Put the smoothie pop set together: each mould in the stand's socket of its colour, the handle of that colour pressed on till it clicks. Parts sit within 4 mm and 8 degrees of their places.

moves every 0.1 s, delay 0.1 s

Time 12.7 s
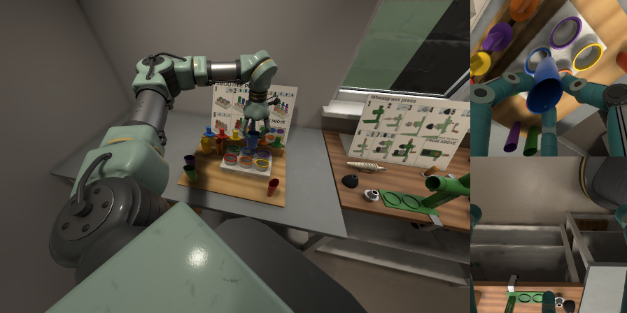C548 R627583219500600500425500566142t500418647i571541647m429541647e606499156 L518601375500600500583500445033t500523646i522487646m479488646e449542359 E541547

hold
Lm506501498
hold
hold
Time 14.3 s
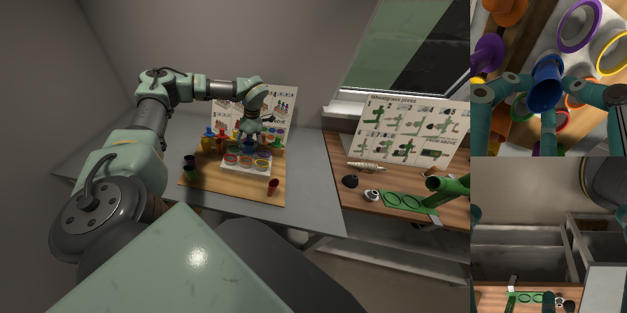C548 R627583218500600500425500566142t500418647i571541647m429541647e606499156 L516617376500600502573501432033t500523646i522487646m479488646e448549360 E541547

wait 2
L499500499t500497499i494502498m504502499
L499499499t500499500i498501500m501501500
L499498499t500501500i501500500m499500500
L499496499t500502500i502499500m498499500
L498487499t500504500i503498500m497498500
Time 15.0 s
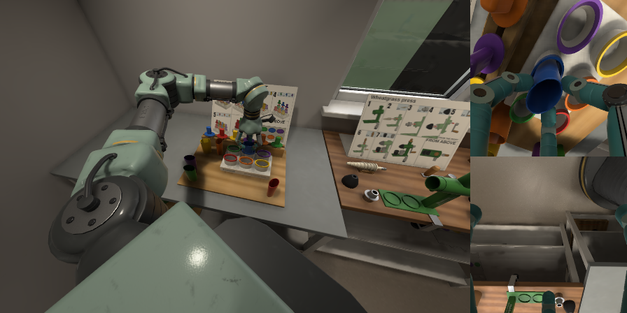C548 R627583219500600500425500566142t500418647i571541647m429541647e606499156 L516617376500600502574501432035t500524646i524486647m478487646e448549360 E541547

L496476499t500504500i503498500m496497500
L485468497500498500500t500505500m498498500
L472467493m498499500
L456473490500497500500t500503500
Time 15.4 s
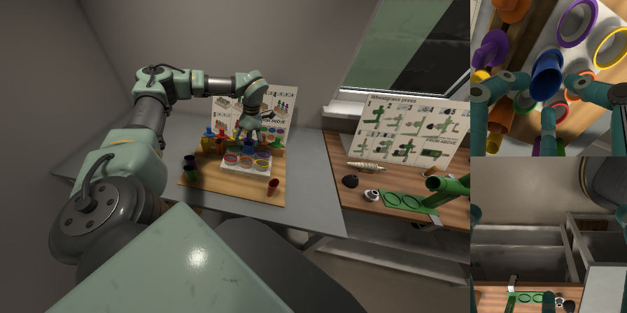C548 R627583218500600500425500566142t500418647i571541647m429541647e606499156 L515611376500600502574501433043t500528646i527485647m475485646e446546359 E541547

L444481488499496500500
L437490487499496500500
L434495487499496500500
L434499487499496500500
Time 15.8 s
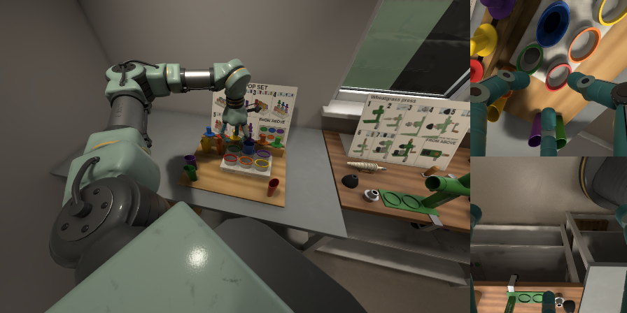C548 R627583218500600500425500566142t500418647i571541647m429541647e606499156 L496604372500600502577501436046t500531646i527484647m474485646e425545352 E541547

L434501486499496500500
L435504486499496500500
L435507486499496500500
L437512486500496501500
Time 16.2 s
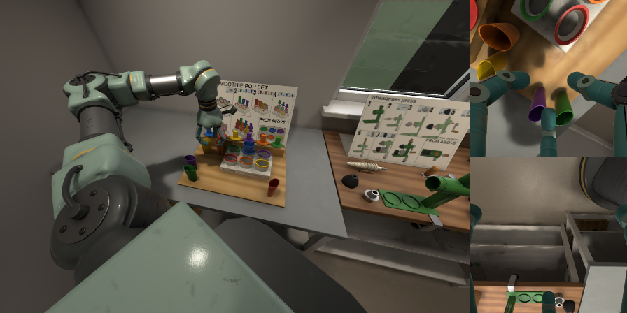C548 R627583219500600500425500566142t500418647i571541647m429541647e606499156 L476604368501600501579500439046t500531646i527484647m474485646e410548344 E541547

L442516487500496501500
L455521490500497501500
L469522493499497500500
L484516496
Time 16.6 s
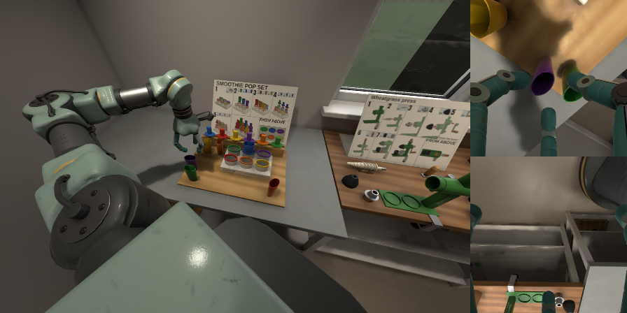C548 R627583219500600500425500566142t500418647i571541647m429541647e607499156 L457610364500600501582500443046t500531646i527484647m474485646e395554330 E541547

hold
hold
hold
hold
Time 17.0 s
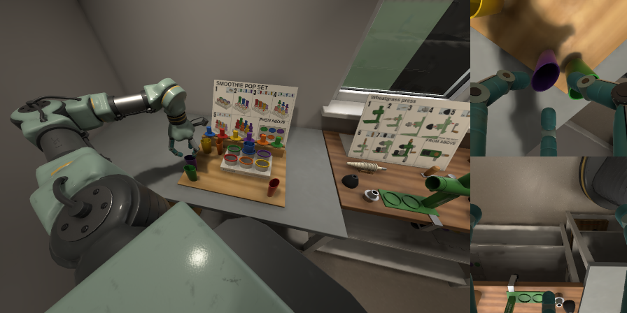C548 R627583219500600500425500566142t500418647i571541647m429541647e607499156 L453614364500600500583499444046t500531646i527484647m474485646e392555327 E541547

hold
L500499499
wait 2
L500508498
L499517498
L498525498
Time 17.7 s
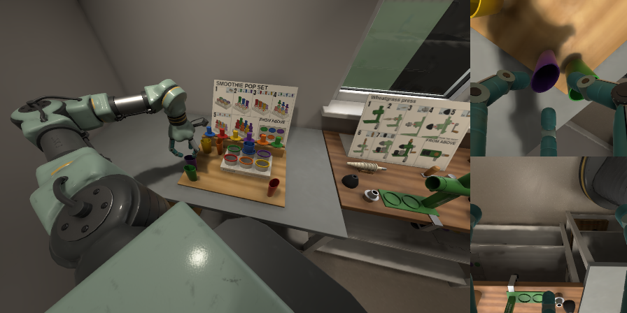C548 R627583219500600500425500566142t500418647i571541647m429541647e607499156 L453617363500600500583500444046t500531646i527484647m474485646e393555327 E541547

L498526499t500496500i496502500m503502500
L499522499i495503500m504502500
L500515499t500496500i495503500m504502500
L500507499t500496500i495503500m504502500
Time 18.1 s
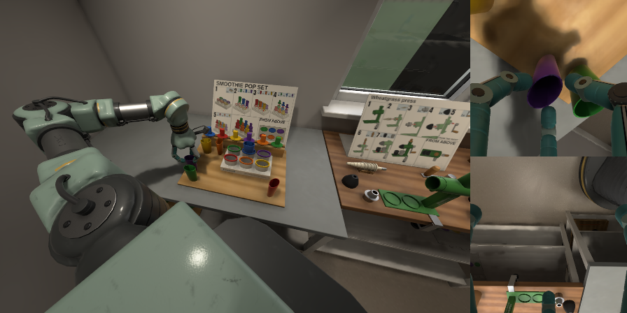C548 R627583219500600500425500566142t500418647i571541647m429541647e607499156 L453624363500600500583500444039t500528646i524486647m476486646e393555328 E541547

Lt500496500m504502500
Lt500498500i499501499m500501500
L499497499t500498499i494503497m504503498
L500488499t500496498i491505496m507504497
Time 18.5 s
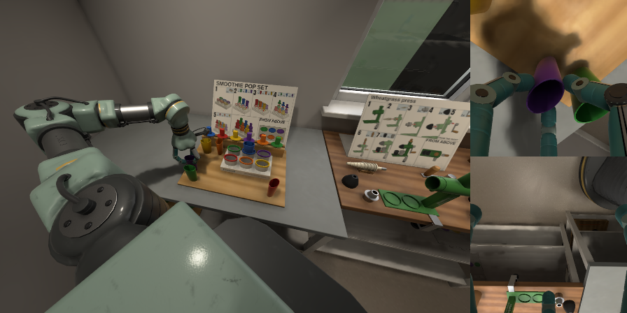C548 R627583219500600500425500566142t500418647i571541647m429541647e607499156 L453625363500600500583500444035t500525647i522487647m478488647e393555328 E541547

L503476500i492505497
L514464501m507502497
L527459502500501500500m507502498
L541460503500502500500m506501498
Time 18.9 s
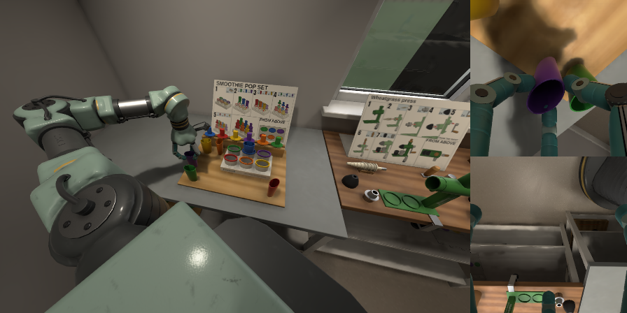C548 R627583219500600500425500566142t500418647i571541647m429541647e607499156 L455618364501600500583499444033t500525646i522488646m479489646e393554328 E541547

L551464504
L558468505500502500500
L561472505e551480539
L562475505500502500500
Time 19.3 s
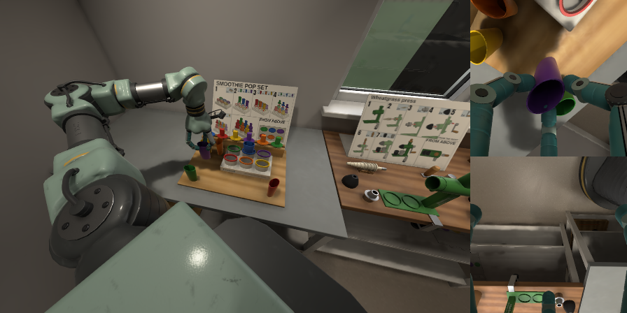C548 R627583219500600500425500566142t500418647i571541647m429541647e607499156 L475605366500600500582499442033t500525646i522488647m479488646e408549342 E541547

L562477505
L563478505500502500500
L563480506
L564481506500502500500
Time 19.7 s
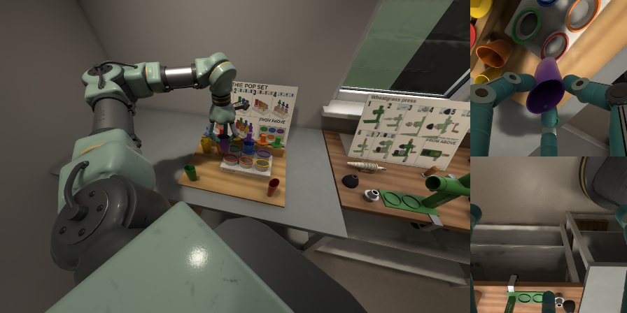C548 R627583219500600500425500566142t500418647i571541647m429541647e606499156 L496598368500600499580500440033t500525646i522488647m479488646e427542353 E541547

L564483506501502500500
L565485505
L564488505501502499500
L560493505
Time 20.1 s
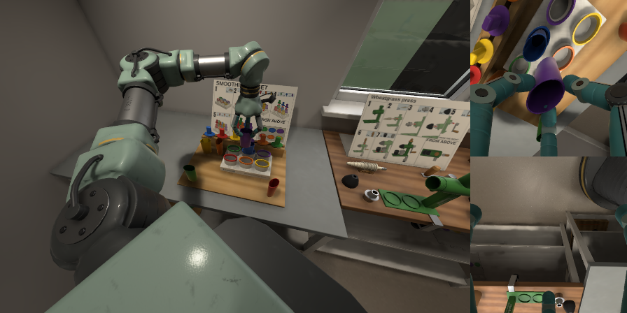C548 R627583219500600500425500566142t500418647i571541647m429541647e606499156 L515593370499600500579500439033t500525646i522488647m479488646e443538358 E541547

L554500505500502499500
L539512503
L524523502
L510530500
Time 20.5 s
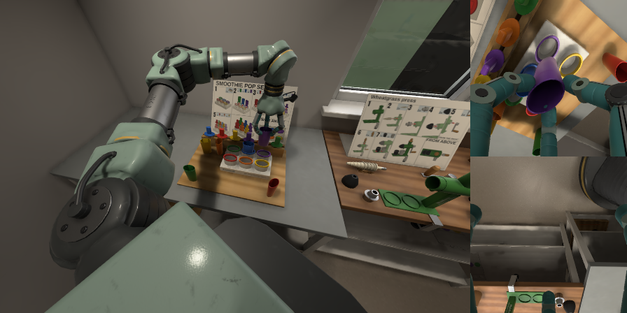C548 R627583218500600500425500566142t500418647i571541647m429541647e605499156 L533596372500600499578500437033t500525646i522488647m479488646e463538360 E541547

L503530500
L499521500
L499510500
hold
